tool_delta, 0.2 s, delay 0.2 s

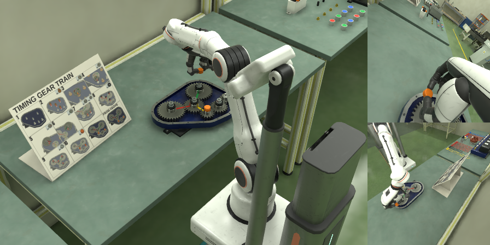R 74 1233 1684, -1 100 2, 86 0 51, 7, tips 24 45 154, 26 85 156, 9 61 92, -14 58 82, -31 58 75. Base. Camera 1322, 0 67 74, 100 0 0

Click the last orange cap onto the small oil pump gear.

R385520486500498532493t502513495i502487493m500503497r500502498l500501498 B500500500
